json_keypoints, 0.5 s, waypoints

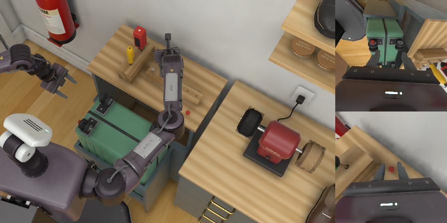R 796 -192 899, 60 34 -72, 49 -87 0, 34. L 457 116 973, 11 -41 -91, 95 -22 22, 62. Base. Camera -173 -445 2448, 40 9 -91, 28 -96 3
{"right": {"points": [723.6, -232.1, 986.0, 782.8, -168.0, 899.3, 809.1, -215.1, 899.3]}, "left": {"points": [443.2, 165.5, 1081.2, 495.7, 107.4, 981.5, 418.0, 125.4, 963.6]}, "base": [0.0, 0.0, 0.000]}

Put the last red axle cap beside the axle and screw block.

{"right": {"points": [723.0, -232.7, 964.7, 782.1, -168.6, 877.9, 808.5, -215.7, 877.9]}, "left": {"points": [443.3, 165.2, 1081.2, 495.8, 107.2, 981.5, 418.1, 125.2, 963.6]}, "base": [-0.1, 0.1, 0.001]}
